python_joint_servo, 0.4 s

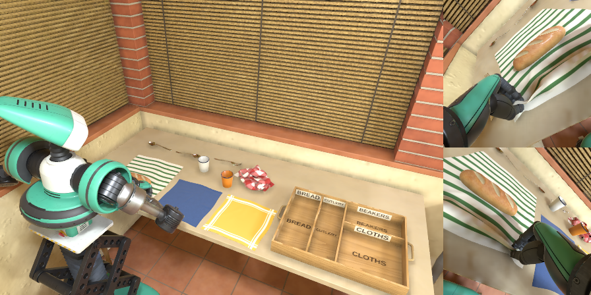R joints 34 33 -71 123 3 -90 75, 369 -29 816, 0 1 -100, 100 -3 0, 0, tips 14 37 126, 21 50 126, 4 49 125, -12 47 122, -28 49 109. L joints -7 58 -23 133 14 -64 54, 368 220 815, 1 0 -100, -100 2 -1, 0, tips 15 -35 124, 22 -49 125, 4 -49 125, -13 -47 122, -28 -49 109. Torso joints 283. Base. Camera -555 -961 1915, 76 37 -54, 44 -90 -1
right.servo_j([0.597, 0.570, -1.231, 2.140, 0.054, -1.574, 1.313])
right.gripper.move(0.000)
right.move_thumb(0.014, 0.037, 0.126)
right.move_index(0.021, 0.050, 0.126)
right.move_middle(0.004, 0.049, 0.125)
right.move_ring(-0.012, 0.047, 0.122)
right.move_little(-0.028, 0.049, 0.109)
left.servo_j([-0.131, 1.021, -0.398, 2.329, 0.247, -1.112, 0.935])
left.gripper.move(0.000)
left.move_thumb(0.015, -0.035, 0.124)
left.move_index(0.022, -0.049, 0.125)
left.move_middle(0.004, -0.049, 0.125)
left.move_ring(-0.013, -0.047, 0.122)
left.move_little(-0.028, -0.049, 0.109)
torso.move(0.283)
base.move(0.000, 0.000, 0.000)

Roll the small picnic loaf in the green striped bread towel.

right.servo_j([0.610, 0.565, -1.210, 2.141, 0.092, -1.593, 1.294])
right.move_thumb(0.015, 0.050, 0.122)
right.move_index(0.020, 0.045, 0.124)
right.move_middle(0.004, 0.046, 0.124)
right.move_little(-0.027, 0.050, 0.109)
left.servo_j([-0.106, 1.027, -0.390, 2.333, 0.296, -1.138, 0.919])
left.move_thumb(0.016, -0.044, 0.122)
left.move_index(0.021, -0.043, 0.123)
left.move_middle(0.004, -0.048, 0.125)
